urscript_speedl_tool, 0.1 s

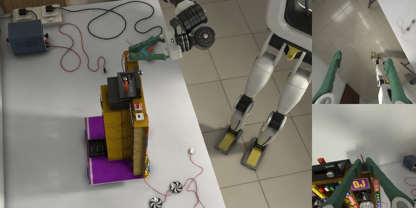R -21 1050 878, -97 18 -16, -16 1 99, 12. L 808 792 445, -2 100 -4, -85 0 53, 124. Camera 1580, 5 84 54, 100 -5 0

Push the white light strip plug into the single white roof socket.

speedl(in_tool([-0.012, -0.003, -0.005, -0.01, 0.10, -0.03]), a=5) # right
rq_move(255) # right
speedl(in_tool([0.000, 0.000, 0.000, 0.00, 0.00, 0.00]), a=5) # left
rq_move(0) # left
